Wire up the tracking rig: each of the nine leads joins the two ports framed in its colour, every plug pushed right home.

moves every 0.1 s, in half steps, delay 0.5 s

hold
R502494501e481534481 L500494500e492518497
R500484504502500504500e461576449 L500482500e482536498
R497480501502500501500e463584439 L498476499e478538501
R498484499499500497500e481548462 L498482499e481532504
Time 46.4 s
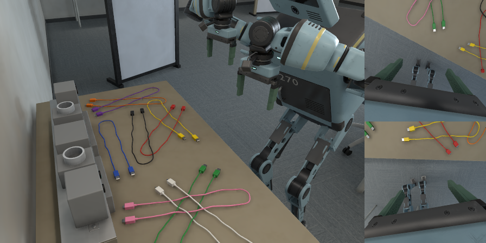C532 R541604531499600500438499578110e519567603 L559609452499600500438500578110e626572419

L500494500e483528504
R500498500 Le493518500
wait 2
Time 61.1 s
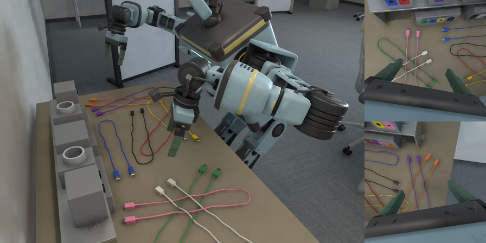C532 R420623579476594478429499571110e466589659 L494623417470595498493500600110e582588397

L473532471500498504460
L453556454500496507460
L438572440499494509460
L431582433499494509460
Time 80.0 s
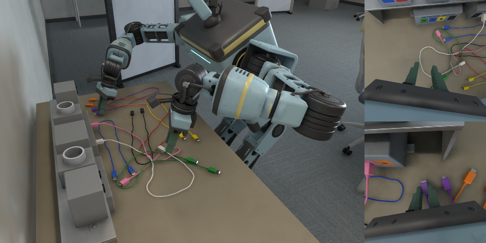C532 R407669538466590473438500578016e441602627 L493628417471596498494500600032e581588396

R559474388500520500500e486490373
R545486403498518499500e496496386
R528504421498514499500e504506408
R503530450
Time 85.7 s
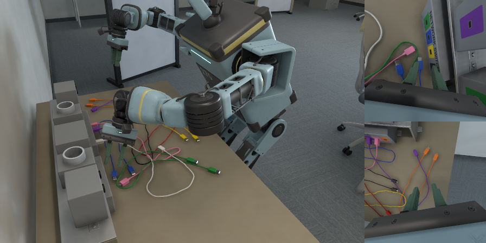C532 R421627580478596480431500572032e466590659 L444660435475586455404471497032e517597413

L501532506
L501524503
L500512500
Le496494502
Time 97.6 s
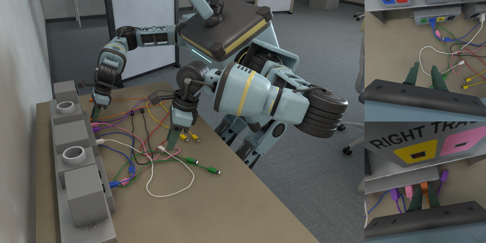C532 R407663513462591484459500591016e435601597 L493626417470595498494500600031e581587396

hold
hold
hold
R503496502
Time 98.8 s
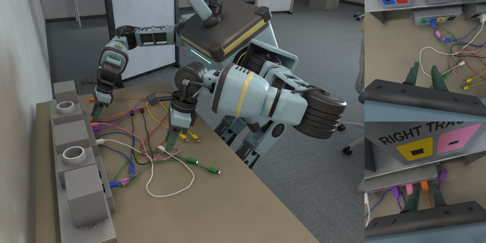C532 R409660514460590482460500591032e435600600 L493627417471596498494500600031e581587396

R490522512502524494500
R495520504499512497500
R499514502
hold
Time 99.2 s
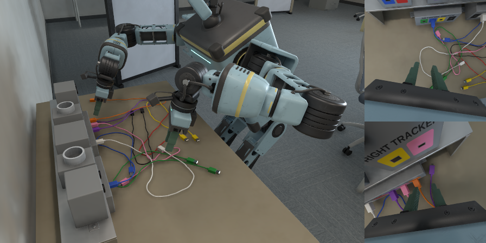C532 R409658520464593495488501599025e434598599 L493627417471596498494500600031e581587396

hold
R500500500
hold
hold
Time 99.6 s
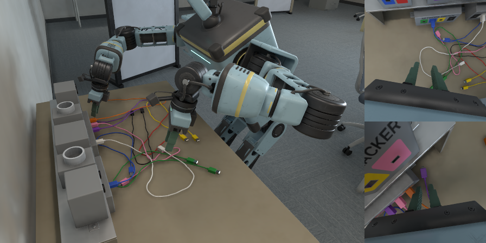C532 R406662523469595502508500600018e434600597 L493626417471596498494500600031e581587396

R503514499
R506526499
R506532499502500501500
R503530499
R503526499
R500518500
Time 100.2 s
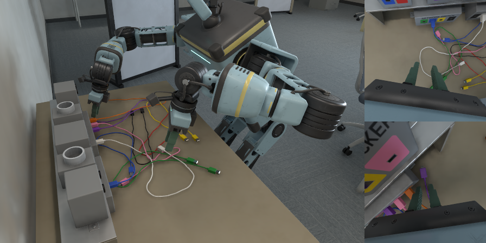C532 R406663523469595502508501600018e434601597 L493627417471596498494500600031e581587396

hold
hold
R502502501500500500497
hold
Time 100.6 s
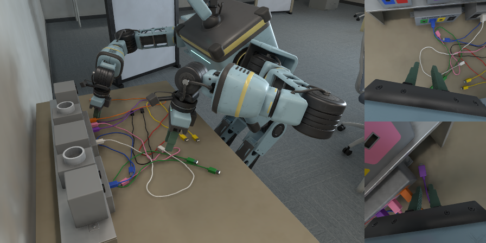C532 R407669523468595503508500600018e435604597 L493627417471596498494500600031e581587396

hold
R501502498501500498497
hold
R500502500500500500497
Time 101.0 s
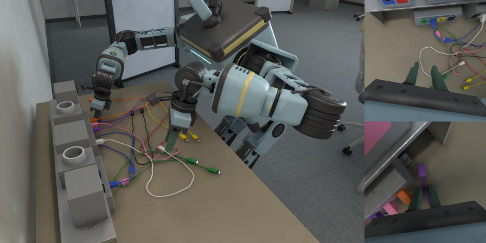C532 R407671523468595503508500600018e435605596 L493627417471596498494500600031e581587396

hold
R500502500500500500497
hold
hold
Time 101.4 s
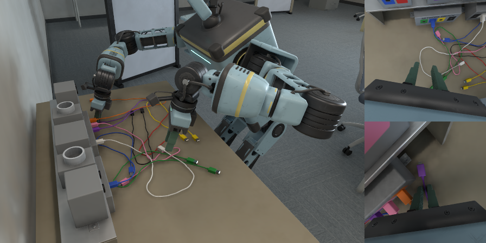C532 R407671523468595503509500600012e435605596 L493627417471596498494500600031e581587396

hold
hold
R505494510500494500509
R513488525500484500500e500486533
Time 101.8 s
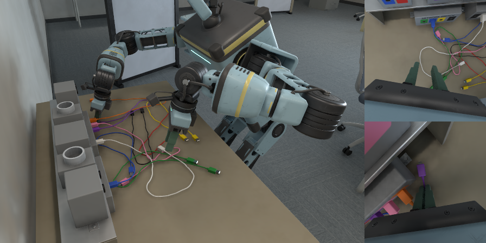C532 R407671523468595503509500600003e435605596 L493627417471596498494500600031e581587396

R520488539500474500500e503482556
R527496550500466500500
R527500550500466500500
R524500544500470500500
R517506530501480498500
R508510517501488498500
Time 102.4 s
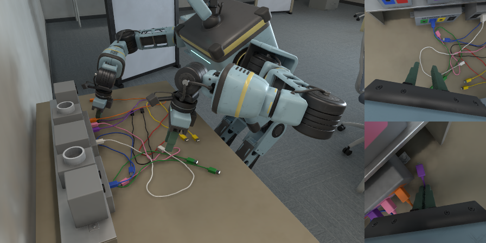C532 R408670524468595502505500600004e435604600 L493627417471596498494500600031e581587396

R503508507
R502504501500500500528
hold
hold
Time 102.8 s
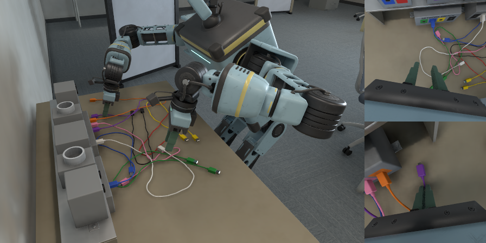C532 R414669535468595494479500598004e437602614 L493627417471596498494500600031e581587396

R500498500
R500496500
R500482500
R500464500
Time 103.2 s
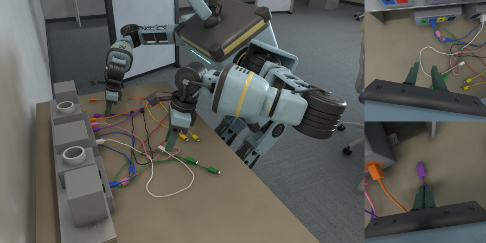C532 R415671538470595492474499597008e438603617 L493627417471596498494500600031e581587396

R498440499e500468504
R498424499e500460504
R498424499e501462510
R500440500e501472503
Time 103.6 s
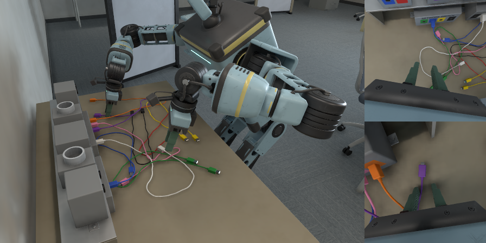C532 R415671537470595492474499597032e438603617 L493627417471596498494500600031e581587396

R500456500500500500500
R500472500
hold
R500496500
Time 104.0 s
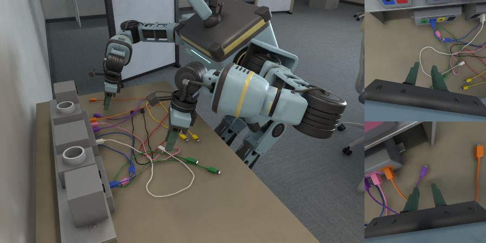C532 R415659537469595492474499597032e438597618 L493626417471596498494500600031e581587396

hold
hold
hold
L490508505499488502500
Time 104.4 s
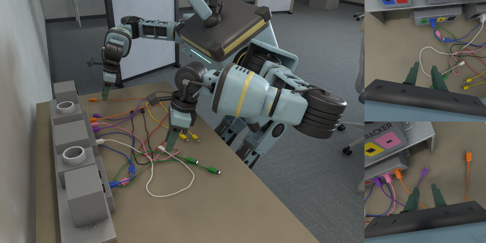C532 R415649537469595492474499597032e438592619 L493627417471596498494500600031e581587396

L479516511501472503500
L467526519501454503500
L458534526498442503500
L454540528497436505500
L453542530497432505500e411484503
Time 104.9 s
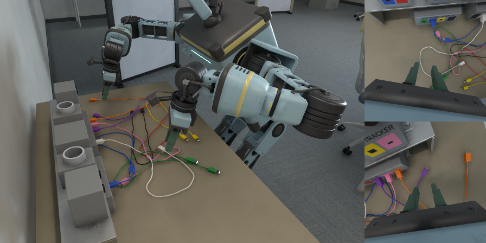C532 R415648537469595492474499597032e438592619 L492627417470596497492500600031e581587396

L454540528497432505500e401484511
L454538528497432505500e397488518
L456540529498432503500
L456538529496432502500
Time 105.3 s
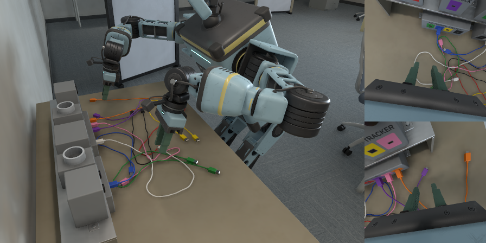C532 R415648537469595492474499597032e438592619 L486632421471595488463500593031e572586396

L456540532494432501500
L456540532494432501500
L459540531494434501500e406516552
L461538532494436501500
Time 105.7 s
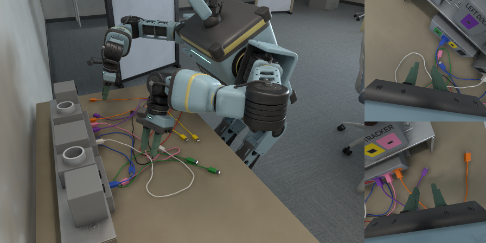C532 R415648538469595492474499597032e438592619 L475642428479593470419500559031e551583398

L466536528494444501500
L472536522497456501500
L483532513497472501500
R500500500 L493528507499486502500
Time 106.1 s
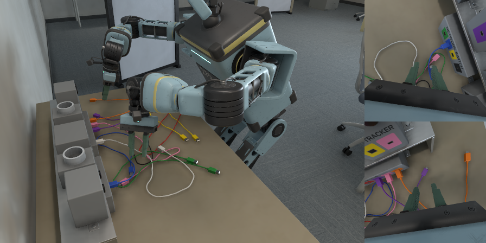C532 R415648538469595492474499597032e438592619 L465650434496592460401501512031e528586406

L498516503500496500500
hold
L500500500
hold
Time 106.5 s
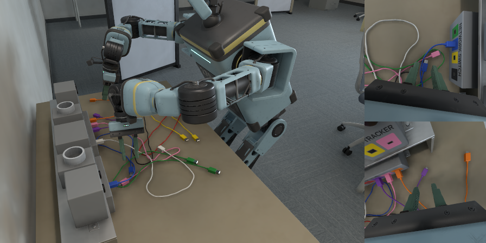C532 R415649538469595492474499597032e438592618 L458658440511590458403500474031e513591417

hold
L497514501500506500491
L496528502499512502500
L498536503499512502500
L498534503502508501500e500510500
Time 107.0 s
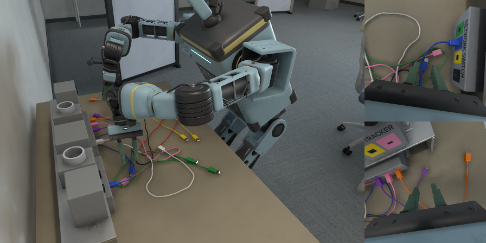C532 R415649538469595492474499597032e438592619 L458661440513590459404500471031e510593419

L499530502500506500500
L498520499
L500510500
L500504500
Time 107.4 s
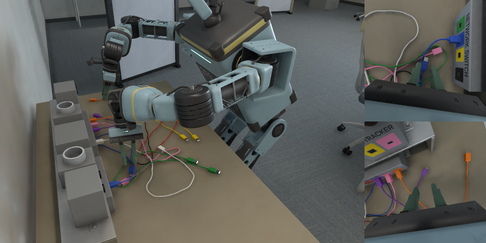C532 R415649538469595492474499597032e438592619 L457665441510590457403500476022e510595419

hold
L500500500502500501485
hold
hold
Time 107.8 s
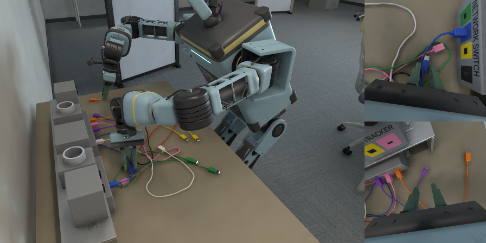C532 R415649538469595492474499597032e438592619 L457670441509590457402500479022e510597420

hold
hold
hold
L501480498
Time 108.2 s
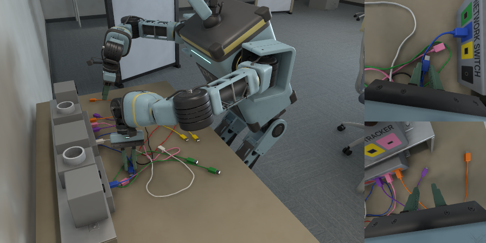C532 R415648538469595492474499597032e438592619 L457671441508590457402499479019e510597419

L500458496500502500500
L502444482500510500500
L507444467498522499500
L512450439500540500500e555460457
L516456418500554500500e580464444
L518458407500562500500e596472442
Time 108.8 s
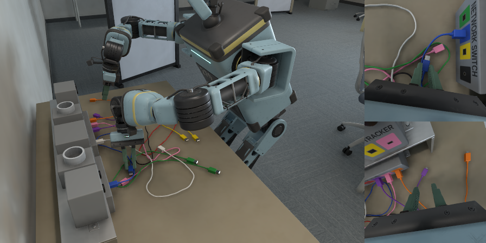C532 R415649538469595492474499597032e438592619 L457668441508590458402499479016e510597419

L519458406500564500500e605480446
L518458407500564500500e609486455
L518458407499564502500e612496462
L518458407497564501500e608500471
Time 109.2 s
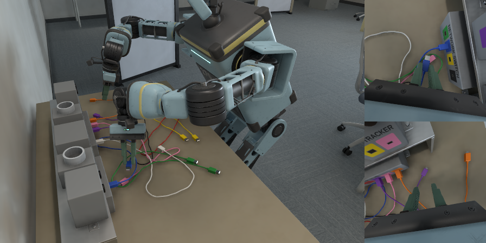C532 R415649538469595492474499597032e438592619 L458657433501590457400499496016e518590413

L520458408497564501500e600502480
L518460415498562499500e583504488
L517464421500556500500e565506494
L505482435499544502500e537506497
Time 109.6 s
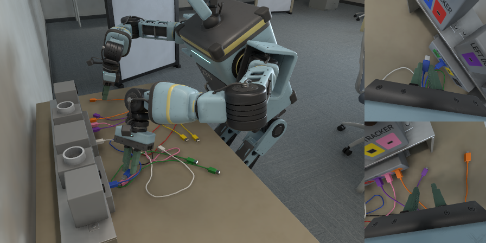C532 R415649538469595492474499597032e438592619 L463647411479590462412499547016e540585401

L495500452497532501500
L488516471498518499500
L485520486
L485514493
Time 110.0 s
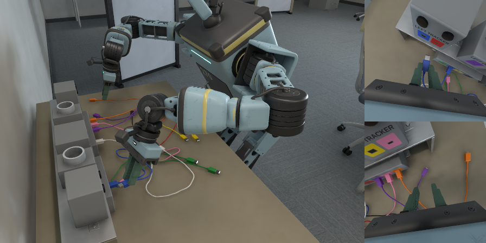C532 R415649538469595492474499597032e438592619 L467639392464590475442500582016e561585396

L489504495
L494500498
hold
hold
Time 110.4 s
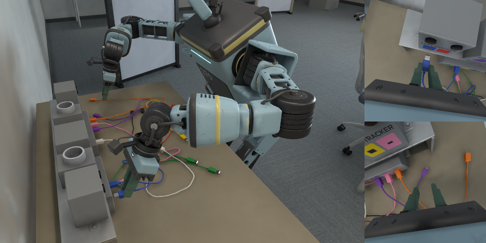C532 R415649538469595492474499597032e438592619 L466639383460590482459500591016e565587396

L494502498
L489502498499502497500
L488500497
L487500494
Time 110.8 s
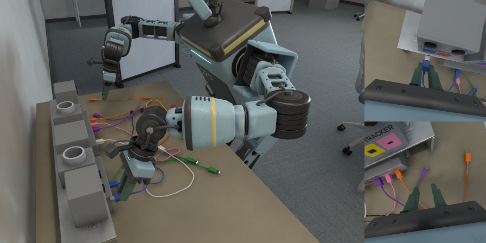C532 R415649538469595492474499597032e438592619 L464640382460590482459500591016e563587396

L487500494
L485500493
L483500494
L483500494
L481500493
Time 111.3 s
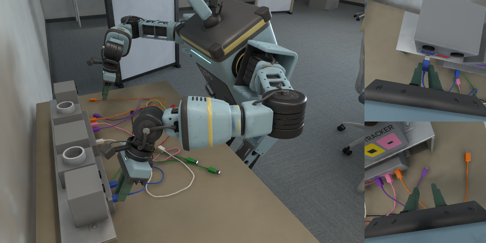C532 R415649538469595492474499597032e438592619 L462641381461590482460501592016e560587396

L478502491499500502500
L476502490
L471502489
hold
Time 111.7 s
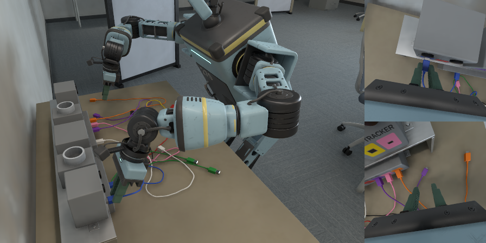C532 R415648537469595492474499597032e438592619 L460641380461590482460501592016e557587396

L474502488
L485502493
L497502498
L497502501
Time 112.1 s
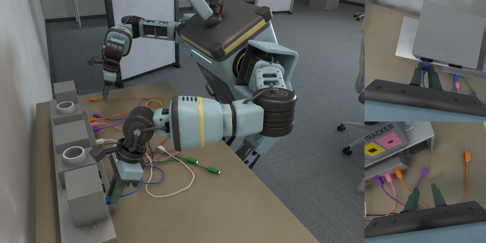C532 R416648538469595492474499597032e438592618 L459640379463591483459501591016e554586397

hold
hold
R499492516498494499500 L494500501499500502516
R502484534498488499500 L497498501
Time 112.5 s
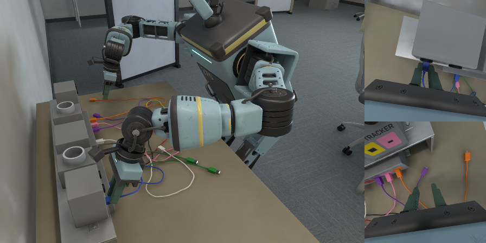C532 R416648538469595492474499597032e438592619 L459641379463591483459501591016e554586397

R507470561500480500500 L510486506
R510460582500472500500 L527472517502502501500e532488499
R510452596501468498500 L536466537502510501500
R512450602501466498500e565488603 L535474560500518500500
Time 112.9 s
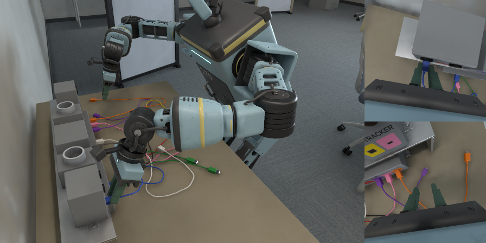C532 R415648538469595492474499597032e438592619 L459641379462591482459501591016e556587396

R512454597501468498500 L526492590500532500500
R510458589501470498500 L519510616500544500500
R508466574501474498500 L517520631500550500500
R506472558501480498500 L516520636500552500500
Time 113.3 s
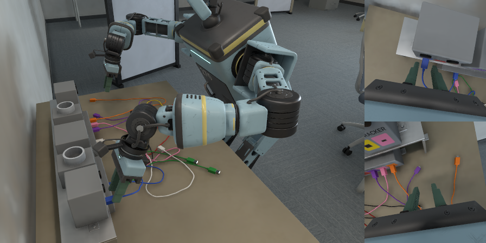C532 R416644547471595489463500593032e444591633 L460639380461590482460501591032e559586396

R503480540500488500500 L516520636501554498500e493498500
R503488525500492500500 L517520638503554499500e477494502
L518520637502554501500e470498502
L518520637500554500500e458500502
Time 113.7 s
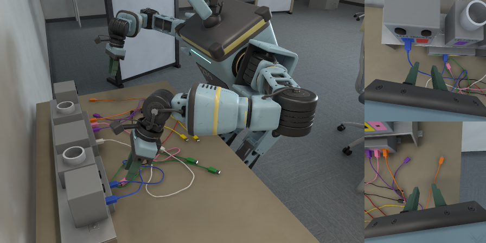C532 R419633570476595481440500580032e459590653 L467635400458590491481501598032e566586396

R500500500 L518518637500554500500e445498505
L520520638503554499500e434492511
L521520636503552499500
L522518634501552498500
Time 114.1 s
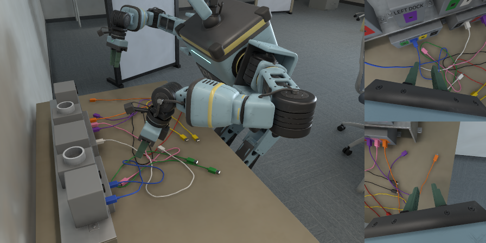C532 R420628579478595479432500573032e466590659 L470639425457590506516501599032e565586396

L521518632500554500500
L522518634502554501500e395498543
L522518634503552499500
L521518632501552498500
